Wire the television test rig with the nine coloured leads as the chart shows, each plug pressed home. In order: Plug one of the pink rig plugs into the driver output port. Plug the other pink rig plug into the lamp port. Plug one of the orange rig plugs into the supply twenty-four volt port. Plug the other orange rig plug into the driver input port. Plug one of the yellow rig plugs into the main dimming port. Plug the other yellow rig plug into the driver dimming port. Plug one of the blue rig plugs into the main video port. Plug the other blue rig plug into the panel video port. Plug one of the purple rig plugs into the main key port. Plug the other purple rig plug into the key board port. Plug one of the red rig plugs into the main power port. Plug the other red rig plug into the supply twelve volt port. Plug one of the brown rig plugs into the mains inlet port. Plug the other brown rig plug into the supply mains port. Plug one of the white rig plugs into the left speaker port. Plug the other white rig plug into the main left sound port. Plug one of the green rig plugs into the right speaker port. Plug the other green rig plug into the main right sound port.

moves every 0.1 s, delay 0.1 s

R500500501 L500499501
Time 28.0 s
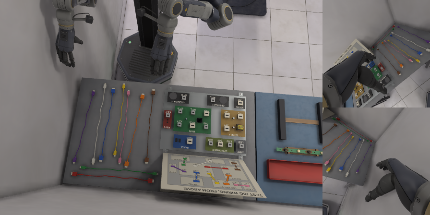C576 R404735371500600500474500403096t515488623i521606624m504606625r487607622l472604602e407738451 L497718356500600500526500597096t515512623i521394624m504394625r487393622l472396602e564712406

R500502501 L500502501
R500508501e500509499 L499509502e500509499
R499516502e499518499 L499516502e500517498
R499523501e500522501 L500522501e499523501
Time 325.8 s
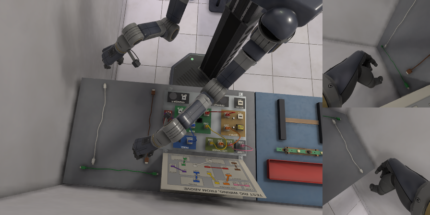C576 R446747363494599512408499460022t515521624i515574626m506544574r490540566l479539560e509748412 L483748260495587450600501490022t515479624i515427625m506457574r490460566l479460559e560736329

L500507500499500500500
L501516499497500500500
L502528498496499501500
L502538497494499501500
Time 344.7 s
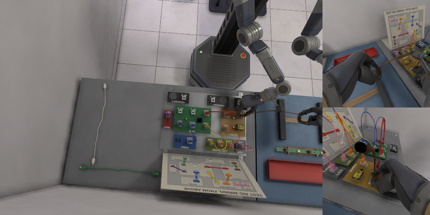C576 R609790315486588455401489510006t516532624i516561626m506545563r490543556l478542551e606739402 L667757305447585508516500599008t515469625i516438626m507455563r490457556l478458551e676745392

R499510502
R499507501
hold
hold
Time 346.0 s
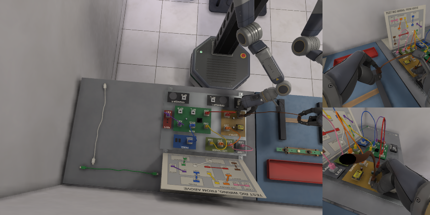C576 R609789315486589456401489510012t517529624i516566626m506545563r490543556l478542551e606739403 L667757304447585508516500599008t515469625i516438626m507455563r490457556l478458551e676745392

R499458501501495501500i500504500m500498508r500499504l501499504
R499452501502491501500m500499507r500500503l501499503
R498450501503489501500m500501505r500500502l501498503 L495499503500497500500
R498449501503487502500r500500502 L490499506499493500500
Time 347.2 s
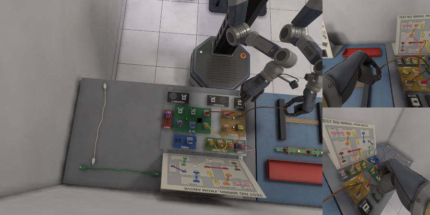C576 R600747321503594467412487455023t515520625i515573625m506544574r490540566l478538559e595748408 L649756313448583480471505596007t514469624i516439625m507455563r490457556l478458551e668756416

R474499515504483502500 L475498515498482502500t503480493i503519492
R475499515504483502500 L475499515498482501500
R474500515505483502500 L474498515498481501500i503519493
R474500515505483502500 L475498515498481501500
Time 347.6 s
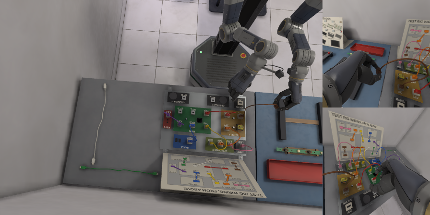C576 R588746328508596475427489433023t515520625i515573625m506544574r490540566l478539559e587753415 L638756319454581464446507584007t514469624i516439625m507455563r490457556l478458551e668758424

R475500515505483502500 L475498515497482501500
R475500516505483502500 L475499515498482501500
R475500516504483501500 L475498514498481502500
R475499515504483501500 L475498514498481502500
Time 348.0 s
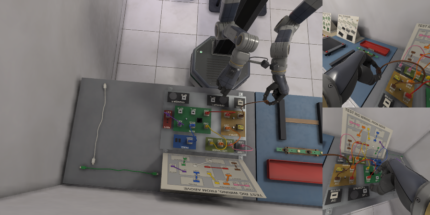C576 R577747334511598485448493415023t515520625i515573625m506544574r490540566l478539559e581755418 L627755325466579449425509565007t514469624i516438625m507455563r490457556l478458551e663757425

R475499515505483502500 L475498515498482501500t503484495i502517494
R477500514505484502500 L476499514498482501500t502490497i501511496l500500499
R483499511503488501500 L477502513498482501500t502492498i501509497
R489499507502492501500 L480508512498482501500t502491498i501510497
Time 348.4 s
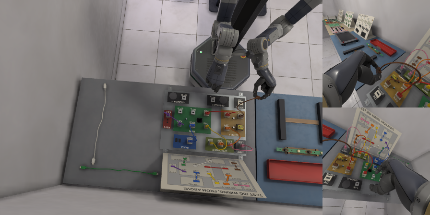C576 R565747341511599495471498404023t515520625i515573625m506544574r490540566l478539559e577755418 L616754330480576439409509541007t514469624i516438625m507455563r490457556l478458551e652753422

R496499504 L486522508498483501500i501509498
L493536505498484502500
L498544503498486502500t501490497i501510497
L500545501499489501500t501488497i502513496
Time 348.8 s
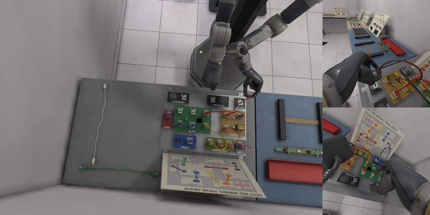C576 R562747342511599497478500402023t515520625i515573625m506544574r490540566l478539559e575755417 L610764333496574433402509515008t515469624i515438626m507455563r490457556l478458550e643748420

L501541501500493501500t501486496i502515495
L501535502500497501500t502484495i503516494
L501525501t502482494i503518493
L502516501t502480493i503519492
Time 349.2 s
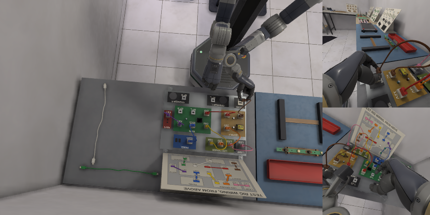C576 R562747342511599497478500402023t515520625i515573625m506544574r490540566l478539559e575755417 L610782334504573432400508503007t515469624i515439625m507455563r490457556l478458550e640745418

L501507501t502483494i503516494
Lt501489497i502510497
Lt500492498i501509498
hold
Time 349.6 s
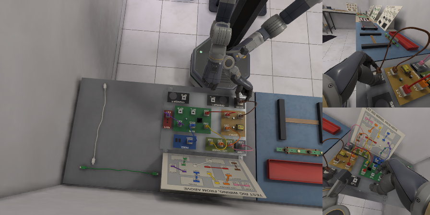C576 R562747342511599497478500402023t515520625i515573625m506544574r490540566l478539559e575755417 L610787334504573432400508503007t515469624i516438625m507455563r490457556l478458550e640745418

hold
Lt501491498
L502500501
R502500501 L503500500
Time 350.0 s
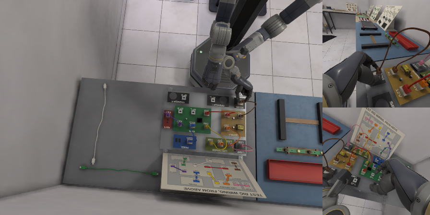C576 R562747342511599497478500402023t515520625i515573625m506544574r490540566l478539559e575755417 L610787334503573432400508503008t515470624i515438626m507455563r490457556l478458550e640745418

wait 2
L501499501
hold
L502500501
L502503501499502499500
L502504501
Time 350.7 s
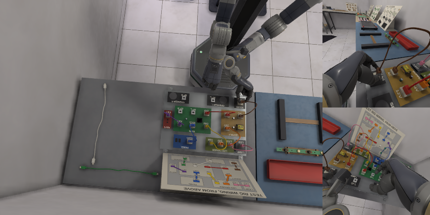C576 R563747342511599497478500402023t515520625i515573625m506544574r490540566l478539559e575755417 L611787333503573432400508503008t515469624i515438626m507455563r490457556l478458550e641746418

L502504501500501499500
L501503501
L499502501
L498501501
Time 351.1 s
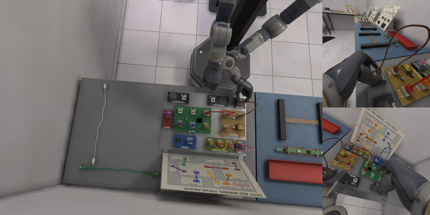C576 R563747342511599497478500402023t515520625i515573625m506544574r490540566l478539559e575755417 L611789333503573431401509505008t515469624i515438626m507455563r490457556l478458550e641746418

L498501501
hold
L503501501t501490497i502511496
L504501500t501488497i502513496
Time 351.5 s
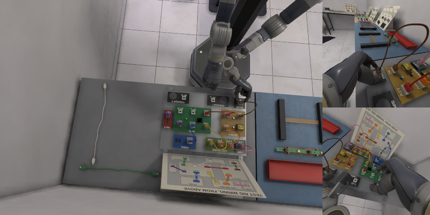C576 R563747342511599497478500402023t515520625i515573625m506544574r490540566l478539559e575755417 L610789333503573431401510505008t515469624i515438626m507455563r490457556l478458550e640745418

Lt500486496i502514495
L502501501t500483495i502516495
Lt500482494i503517494
Lt501480493i504519493
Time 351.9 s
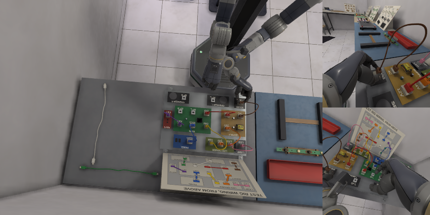C576 R562747342511599497478500402023t515520625i515573625m506544574r490540566l478539559e575755417 L610789333503573431401509506007t515469624i515439625m507455563r490457556l478458550e641746418

hold
hold
L501500501505499500500t501478492i502523490l500500501
L501500501510498499500t503472488i503529486
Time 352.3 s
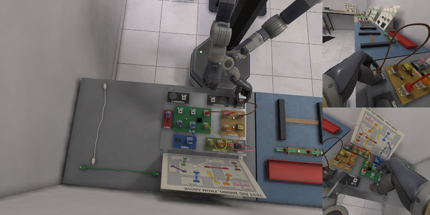C576 R562747342511599497478500402023t515520625i515573625m506544574r490540566l478539559e575755417 L610790334503573431401509505006t515468624i518439626m507455563r490457556l478458550e641746418

L501501500512498499500t502474490i501526488
L501501500512498499500t502482494i500518493m500500499
L502502501513498499500t502481493i502520492l501500500
L502503501512499499500t503477492i502522491
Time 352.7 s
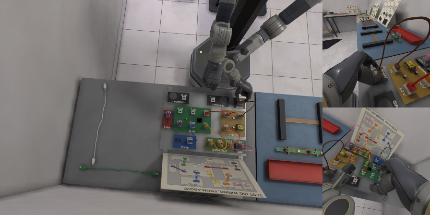C576 R563747342511599497478500402023t515520625i515573625m506544574r490540566l478539559e575755417 L610790334506583444401510504006t515469624i518439625m507455563r490457556l478458551e637742414

L501503501507499499500t503474490i504525489
L501502501503500500500t503471488i505527487m500500501
Lt503470487i506529486
hold
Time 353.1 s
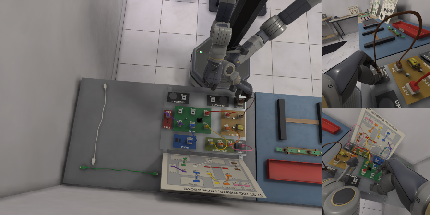C576 R563747342511599497478500402023t515520625i515573625m506544574r490540566l478539559e575755417 L610790334507588454401510504006t516469624i515439625m507455562r490457556l478458551e635739412

hold
L501503501500501500500
L501504501500503499500
L502505501500504499500e501503505
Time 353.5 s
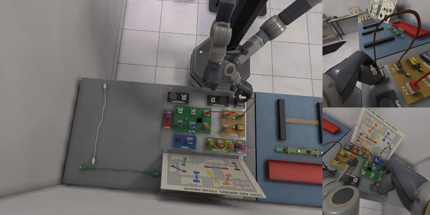C576 R563747342511599497478500402023t515520625i515573625m506544574r490540566l478539559e575755417 L610790334507588454401510505006t516468624i515439625m507455563r490457556l478458551e635739412

L502507501501503500500
L502508501
L502509501
L502509501t501471488
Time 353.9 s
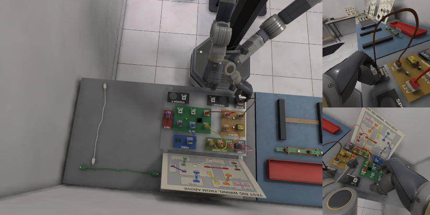C576 R563747343511599497478500402023t515520625i515573625m506544574r490540566l478539559e575755417 L610791334506588454401511509006t516468624i515439625m507455563r490457556l478458551e636740413

L502509501
L502509501
hold
hold
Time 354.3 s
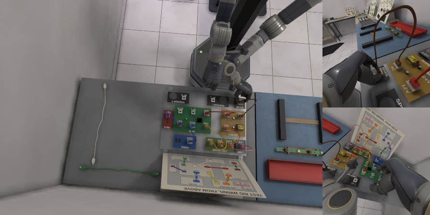C576 R563747342511599497478500402023t515520625i515573625m506544574r490540566l478539559e575755417 L610792334506588453401511508006t517468624i515439625m507455563r490457556l478458551e636740413

hold
R499498508499501498500t500502500i500499500 L502503501t499482494i503519493
R498497518498504495500t500510498i500491498m500500499r500500499l501500499 L501500501t500497499i501503499
R496496531497507492500t500504500i500497500m500500501r500500501l501500500 L501499502t500501500i500499500
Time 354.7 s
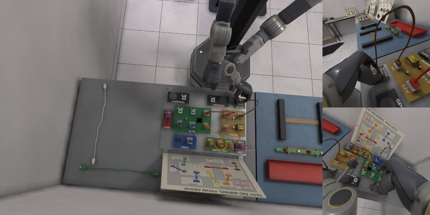C576 R562747344512599497477499403023t515521625i515573625m506544574r490540566l478539559e575755418 L610792334506588454401511509006t516468624i515439625m507455563r490457556l478458551e636740413

R495495541497509489500t500508499i500492499m500499500r500500499 Lt500502500i500498500
R495494545496510488500t501516496i502485496m500500497r500500497l500501498 L502496501t500503500i500498500
R495494544496509488500t500497500i500501500m499500500r500500501l500500501 L501491501t500506500i500495500m500501502r500501501l500501501
R496496534497507491500m500500501r500500501l500500501 L501480501499501500500t499505500m500500504r500501502l501502503
